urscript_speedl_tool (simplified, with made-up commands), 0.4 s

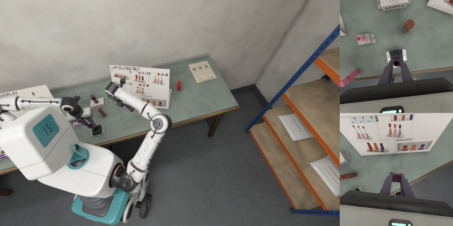R -288 870 551, 7 98 19, 94 0 -35, 25. L -561 939 463, 0 100 0, 96 0 28, 25. Base. Camera 1836, -4 86 50, 100 4 0

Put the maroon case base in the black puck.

right: speedl(in_tool([0.000, 0.000, 0.000, 0.00, 0.00, 0.00]), a=5)
right: rq_move(255)
left: speedl(in_tool([0.003, 0.005, 0.054, 0.00, 0.00, 0.02]), a=5)
left: rq_move(255)
set_base([0.000, 0.000, 0.000])
